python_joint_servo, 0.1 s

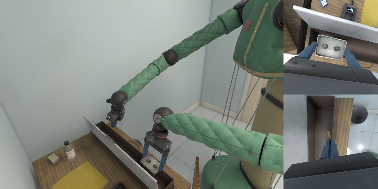R joints 60 1 -82 55 -139 76 -92, 923 139 877, 30 -14 -94, -48 -87 -3, 4. L joints 28 57 -52 108 -145 82 91, 687 430 900, 25 25 -93, 71 -70 0, 89. Torso joints 904. Camera 675 934 1487, 7 -89 -45, -100 -5 -6
right.servo_j([1.054, 0.019, -1.425, 0.968, -2.422, 1.330, -1.599])
right.gripper.move(0.004)
left.servo_j([0.495, 1.001, -0.910, 1.891, -2.527, 1.433, 1.581])
left.gripper.move(0.089)
torso.move(0.904)

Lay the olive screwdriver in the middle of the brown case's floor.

right.servo_j([1.045, -0.022, -1.437, 0.981, -2.426, 1.292, -1.687])
right.gripper.move(0.000)
left.servo_j([0.495, 1.000, -0.910, 1.891, -2.528, 1.434, 1.581])
left.gripper.move(0.083)
